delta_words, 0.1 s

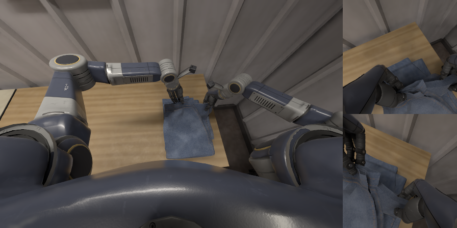R 197 593 306, -25 86 -44, -8 43 90, 5, tips 12 33 125, 22 53 126, 3 54 127, -13 49 122, -28 49 109. L 59 557 330, 35 81 -46, 10 -53 -84, 4, tips 14 -34 126, 21 -51 126, 4 -53 127, -13 -48 122, -28 -49 110. Base. Head 0 66. Camera 1565, 0 91 41, 100 0 0

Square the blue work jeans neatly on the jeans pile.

R down 6 away 11 tipaway 2 close 5t505522493i498487495m501493496r500499499l500500500 L left 1 down 10 away 14 tipnear 1 close 4t503476491i499513495m501509496r500501500 B500500500
